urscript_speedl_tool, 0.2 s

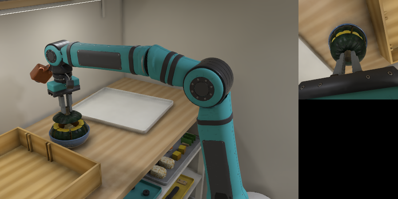R -317 523 1045, 0 100 0, -71 0 -71, 16. Base. Camera 668, 0 42 91, 100 -1 0

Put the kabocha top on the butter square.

speedl(in_tool([0.000, -0.007, 0.000, 0.00, 0.00, 0.00]), a=5)
rq_move(255)
set_base([0.000, 0.000, 0.00])
